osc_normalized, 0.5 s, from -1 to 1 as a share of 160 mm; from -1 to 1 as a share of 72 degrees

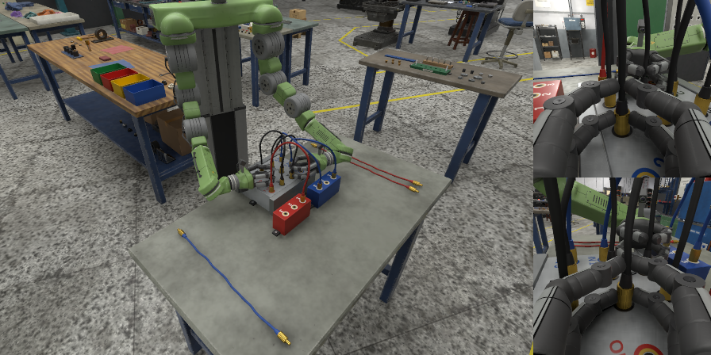R 494 -13 110, 0 100 -5, 100 0 9, 1, tips 19 -3 143, 18 14 147, -18 15 146, -18 -11 144. L 532 72 117, 0 -100 0, -100 0 -3, 3, tips 19 9 146, 18 -10 147, -18 -12 145, -18 13 145. Base. Camera 1384 -497 852, -71 37 -60, 47 88 -1

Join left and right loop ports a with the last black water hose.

[-0.006, -0.005, 0.003, 0.000, 0.000, 0.000, 1.00, -0.002, -0.271, 0.193, 0.000, 0.278, 0.300, 0.000, 0.266, 0.273, 0.000, -0.273, 0.270, 0.000, 0.007, 0.004, 0.000, 0.000, 0.000, 1.00, 0.000, 0.269, 0.193, 0.000, -0.283, 0.301, 0.000, -0.268, 0.271, 0.000, 0.273, 0.273, 0.000, 0.000, 0.000]
